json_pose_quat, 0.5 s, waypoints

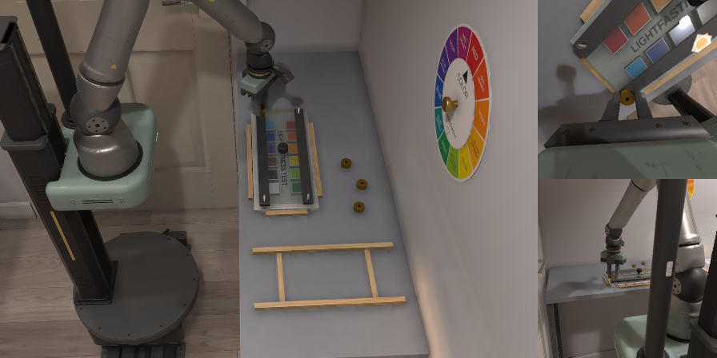R 428 146 51, 0 0 -100, -57 -82 0, 26. Base. Camera 406 -1027 1103, 3 66 -75, 100 -4 0
{"arm": {"position": [0.428, 0.146, 0.051], "rotation": [0.002, 0.955, -0.297, -0.001], "gripper": 0.026}, "base": [0.000, 0.000, 0.000]}

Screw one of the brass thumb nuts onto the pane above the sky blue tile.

{"arm": {"position": [0.429, 0.145, 0.050], "rotation": [0.000, 0.635, -0.773, -0.003], "gripper": 0.014}}
